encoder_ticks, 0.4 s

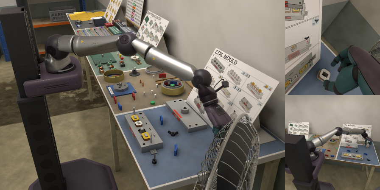R joints 35 85 -45 26 26 44 33, 587 -585 52, 0 0 -100, 23 -97 0, 23, tips 15 20 124, 15 73 125, 7 44 74, -10 40 66, -21 39 59. Torso joints 694. Base. Camera 46 -1335 706, 26 85 -46, 95 -32 -4
2450,3013,1539,2345,2347,2544,2428,23,15,20,124,15,73,125,7,44,74,-10,40,66,-21,39,59,694,0,0,2048

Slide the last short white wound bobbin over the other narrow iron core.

2457,3051,1531,2317,2341,2538,2464,23,15,20,124,15,73,125,7,44,74,-10,40,66,-21,39,59,694,0,0,2048
